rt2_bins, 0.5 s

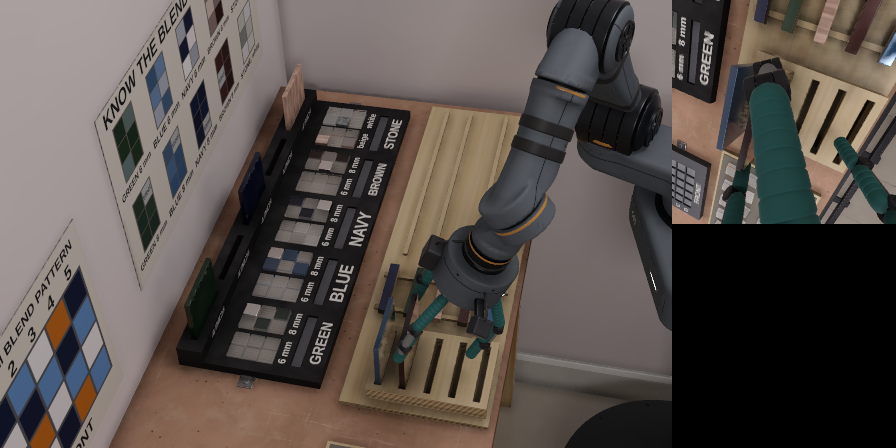R 484 154 96, 36 -11 -93, -69 -70 -18, 117. Base. Camera 562 1156 1309, 3 -71 -70, -100 2 -6

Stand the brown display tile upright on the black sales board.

0 110 62 149 128 128 128 36 128 128 128
